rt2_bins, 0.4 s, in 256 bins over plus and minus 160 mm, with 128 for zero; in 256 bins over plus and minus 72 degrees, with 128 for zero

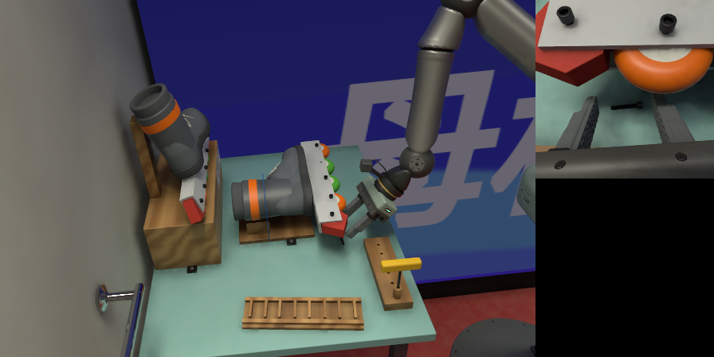R 544 -72 48, 71 5 -71, 7 -100 0, 53. Base. Camera 750 792 833, -2 -81 -58, -99 8 -7

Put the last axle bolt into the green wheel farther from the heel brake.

0 134 128 111 128 128 129 133 128 128 128
